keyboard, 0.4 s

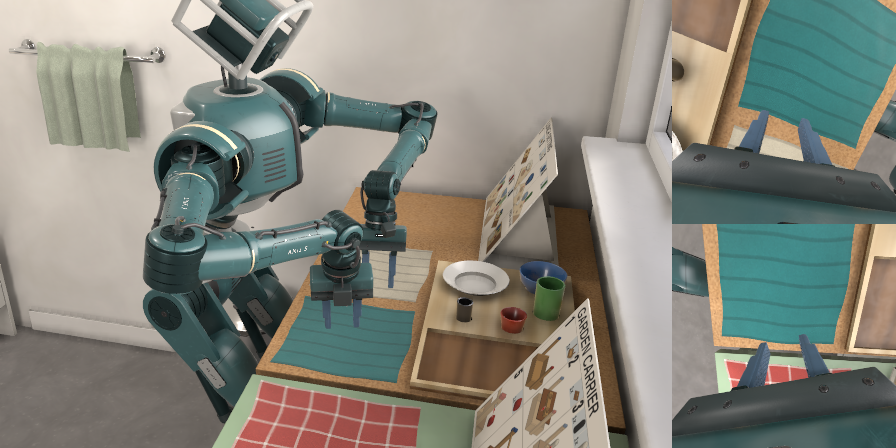R 13 746 1094, 2 98 18, 100 -3 4, 42. L 93 782 1292, -2 97 -25, -99 1 10, 42. Base. Camera 1616, 0 45 90, 100 0 0

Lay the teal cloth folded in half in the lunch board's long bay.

R> a14 f29 i2 e13 j1 L> a32 f3 w9 i2 e7
